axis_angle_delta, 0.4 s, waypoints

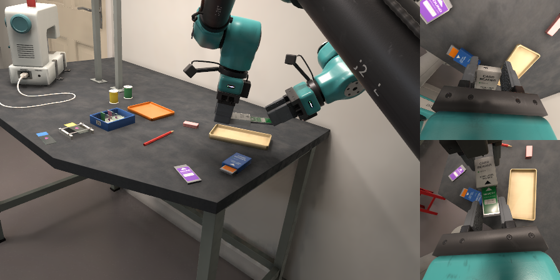R 582 -140 120, 54 60 -58, 75 -67 0, 33. L 663 -45 108, 8 8 -99, 75 -67 1, 45. Camera 105 485 391, 68 -60 -42, -63 -77 10

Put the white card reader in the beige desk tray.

right position: 2.3 2.6 0.1; rotation: -0.30 -0.89 -0.35 0.2; gripper: 2.2
left position: 0.0 0.0 0.0; rotation: 0.19 0.81 -0.55 0.2; gripper: 3.3
